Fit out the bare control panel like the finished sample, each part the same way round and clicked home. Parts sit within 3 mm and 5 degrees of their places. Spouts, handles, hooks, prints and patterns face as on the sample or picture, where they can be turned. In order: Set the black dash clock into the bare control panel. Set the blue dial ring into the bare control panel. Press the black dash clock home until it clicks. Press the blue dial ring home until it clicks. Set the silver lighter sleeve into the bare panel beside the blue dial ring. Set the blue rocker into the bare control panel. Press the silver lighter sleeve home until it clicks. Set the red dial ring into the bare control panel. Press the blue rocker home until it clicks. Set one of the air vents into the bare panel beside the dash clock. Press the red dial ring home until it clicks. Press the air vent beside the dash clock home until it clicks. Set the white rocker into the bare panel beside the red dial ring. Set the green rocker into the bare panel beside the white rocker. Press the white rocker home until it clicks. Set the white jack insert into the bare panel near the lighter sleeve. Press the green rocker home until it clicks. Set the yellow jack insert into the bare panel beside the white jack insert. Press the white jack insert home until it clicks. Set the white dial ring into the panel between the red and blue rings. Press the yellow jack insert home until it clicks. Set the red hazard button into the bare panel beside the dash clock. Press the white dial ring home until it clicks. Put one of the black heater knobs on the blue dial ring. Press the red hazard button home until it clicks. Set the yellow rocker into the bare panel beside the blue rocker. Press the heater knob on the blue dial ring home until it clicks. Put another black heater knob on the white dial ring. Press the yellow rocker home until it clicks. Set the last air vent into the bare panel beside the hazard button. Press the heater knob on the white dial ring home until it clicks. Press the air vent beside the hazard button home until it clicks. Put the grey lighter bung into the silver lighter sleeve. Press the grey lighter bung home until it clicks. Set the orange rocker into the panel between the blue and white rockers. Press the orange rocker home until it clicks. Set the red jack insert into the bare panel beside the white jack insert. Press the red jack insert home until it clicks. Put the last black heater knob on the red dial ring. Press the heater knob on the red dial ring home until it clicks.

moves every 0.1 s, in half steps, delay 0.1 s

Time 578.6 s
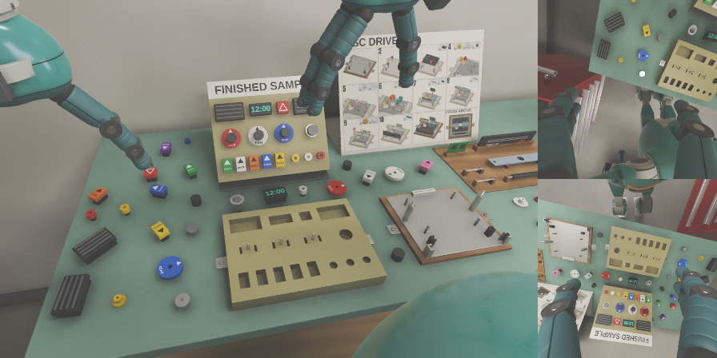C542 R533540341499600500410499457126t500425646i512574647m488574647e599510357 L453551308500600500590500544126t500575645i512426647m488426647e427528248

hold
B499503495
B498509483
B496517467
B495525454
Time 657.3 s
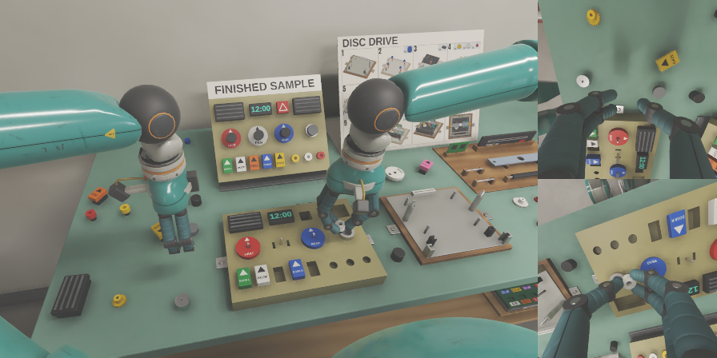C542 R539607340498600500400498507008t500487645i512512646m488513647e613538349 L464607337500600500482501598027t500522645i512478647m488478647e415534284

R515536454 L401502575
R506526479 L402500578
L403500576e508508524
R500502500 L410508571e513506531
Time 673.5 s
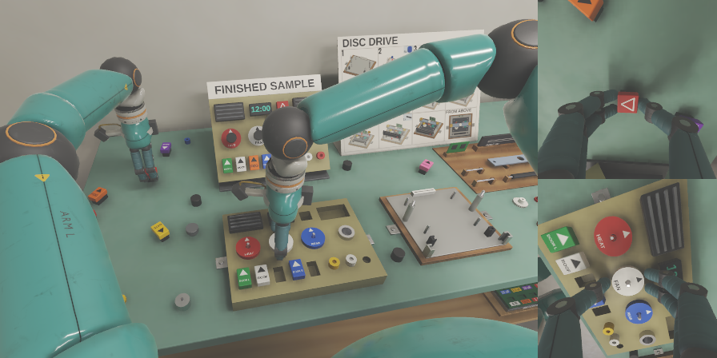C542 R510615341499600501506499600047t500468646i512531646m488532647e581535349 L433621393500600500476500597026t500522646i512480647m488480647e437555319

R499484494 Lm500507498
R499486484500500498500 Lt500491497
R500492469498500498500 Li500507498
R498498457
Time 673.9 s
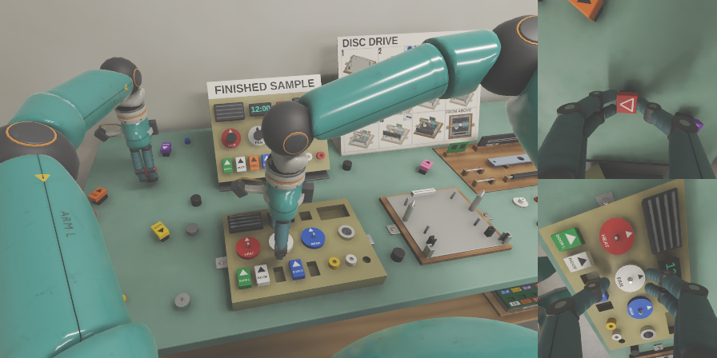C542 R510613339499600502506498600048t500467646i512532646m488532647e581534348 L433621393500600500476500597024t500520645i512479646m488479647e437555319

R498510465498500500500
R499522484
R503530496
R502536498
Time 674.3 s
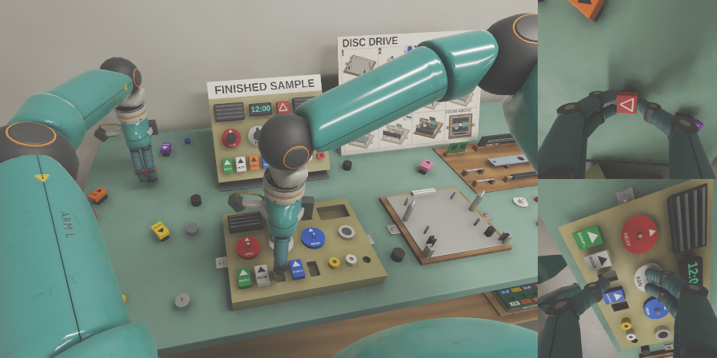C542 R510614333500600501506499600048t500467646i512531646m488532646e579534347 L433621393500600500476500597024t500520645i512479646m488479647e437555319

R502538498m500501501
Ri500502502m500502502
R503534496i500503503m500502503
Rm500503503
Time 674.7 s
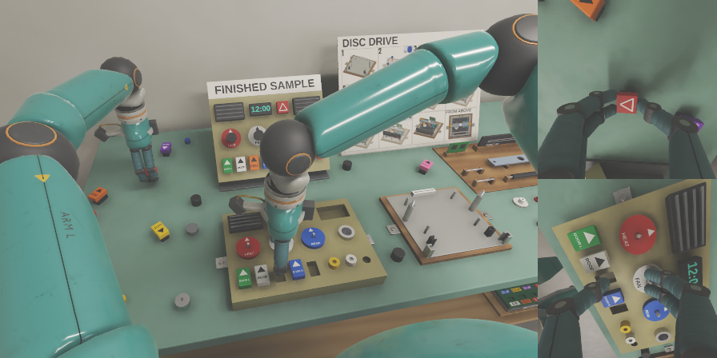C542 R510615333499600504506496600047t500467646i512531644m488531644e579533347 L433621393500600501476499597024t500520645i512479646m488479647e437555319

Rm500503504
Ri500504504
Rm500503504
R502518498494498499500 L499482504
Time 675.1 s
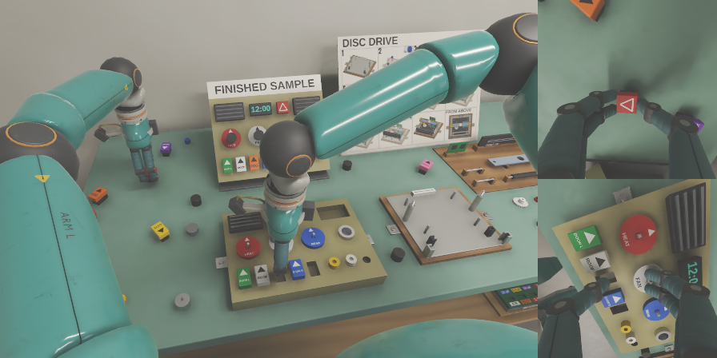C542 R510615333499600505506495600047t500467646i512531645m488531645e578533347 L433621393500600501476499597024t500520645i512479646m488479647e437555319

R500498500498500500500i500504504m500504504e501492496 L499454504498500500500
R509474504498498500500i500504503 L504426499498506500500
R524452504494494499500t500502500i500498501m500498501 L513412494498514500500e515452497
R558450505494486499500t500505500i500490498m500490498 L537428485498538502500e503452484
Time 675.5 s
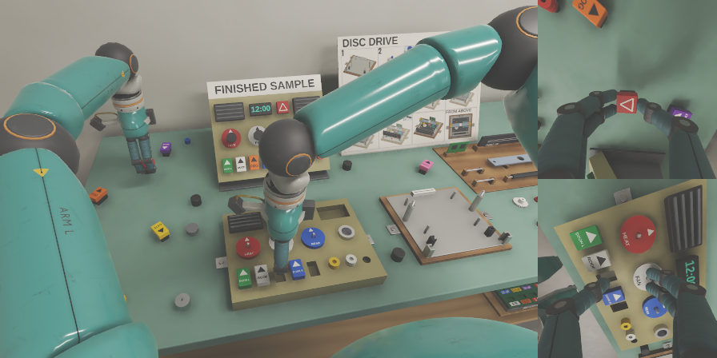C542 R511612333500600506506494600051t500467646i512535649m488535649e579531346 L433613393500600500477500597024t500520645i512479646m488479647e438552319

R596468510494476499500t500505500m500490498 L570464474498568502500e488466479
R619486514494470499500t500505500i500493498m500493498 L587490467498588500500e480474474
R628496513494468499500t500502500i500496499m500496499 L592500464500594500500
R630498512496466499500t500505498i500494498m500495498 L594500462500594500500
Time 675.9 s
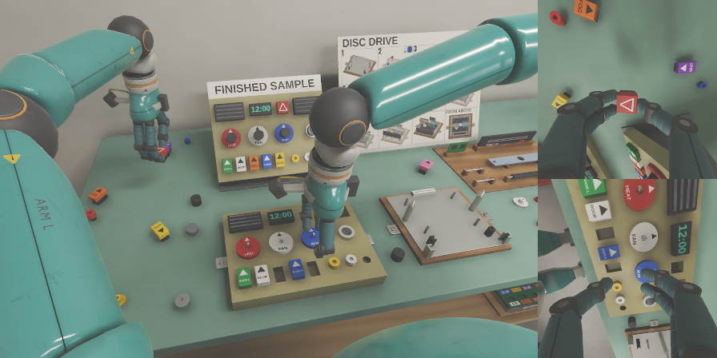C542 R529605335500600502490498599037t500472646i512526647m488525647e600529347 L446603388499600499522501598024t500520645i512479646m488479647e436543315

R628500511498468498500t500502500i500499500m500499500 L592500464498594498500
R624508513500468498500e630520459 L592500464498594498500
R612518510500472498500e614524454 L592502464498594500500
R582532507500480498500i500501500m500501500e581528466 L592500464498594500500
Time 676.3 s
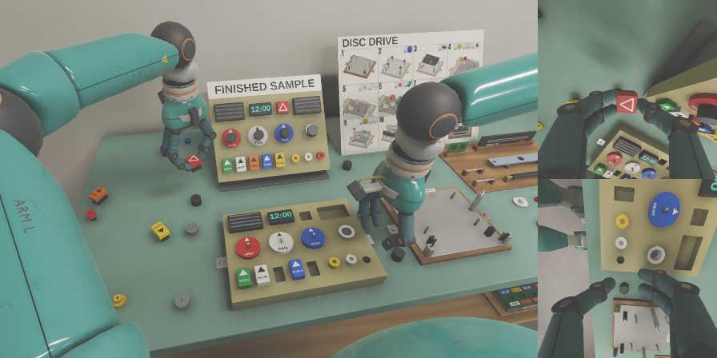C542 R556606337500600500466499594031t500475645i512523647m488523647e629533341 L466603381499600499580501560024t500520645i512479646m488479647e435541313

R548546505500488500500e542526483 L592500464498594500500
R520538502500494500500e515518497 L592502464498594498500
R506516501 L590502466498594498500
L592502464498594498500e533498520
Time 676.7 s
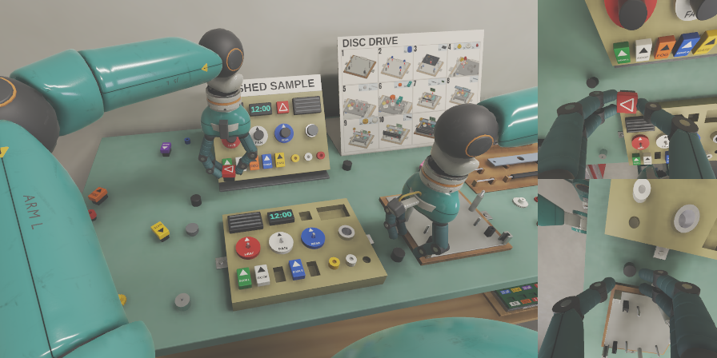C542 R569613338500600500456499590032t500475646i512524647m488524647e642538336 L486603373499600500600501494024t500520645i512479646m488479647e439540316

L592502464498594500500
L594500464500594500500
L592500464500594498500
L586508465498588498500
